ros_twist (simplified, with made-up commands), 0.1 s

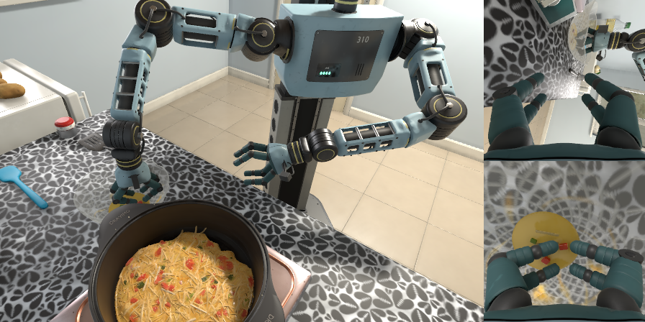R 287 -592 24, -1 0 -100, -30 95 0, 13, tips 19 -15 109, 19 15 109, -19 15 109, -19 -14 109. L 273 -300 104, -15 -90 -41, -7 -40 91, 57, tips 19 37 131, 19 -37 131, -19 -37 131, -19 37 131. Camera 881 -424 635, -76 15 -63, 15 99 4

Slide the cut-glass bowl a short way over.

right_twist: {linear: {x: -0.039, y: 0.105, z: -0.004}, angular: {x: 0.00, y: 0.00, z: 0.00}}
right_gripper: {position: 0.013}
right_thumb: {thumb_x: 0.000, thumb_y: 0.000, thumb_z: 0.000}
right_index: {index_x: 0.000, index_y: 0.000, index_z: 0.000}
right_middle: {middle_x: 0.000, middle_y: 0.000, middle_z: 0.000}
right_ring: {ring_x: 0.000, ring_y: 0.000, ring_z: 0.000}
left_twist: {linear: {x: 0.000, y: 0.000, z: 0.000}, angular: {x: 0.00, y: 0.00, z: 0.00}}
left_gripper: {position: 0.057}
left_thumb: {thumb_x: 0.000, thumb_y: 0.000, thumb_z: 0.000}
left_index: {index_x: 0.000, index_y: 0.000, index_z: 0.000}
left_middle: {middle_x: 0.000, middle_y: 0.000, middle_z: 0.000}
left_ring: {ring_x: 0.000, ring_y: 0.000, ring_z: 0.000}
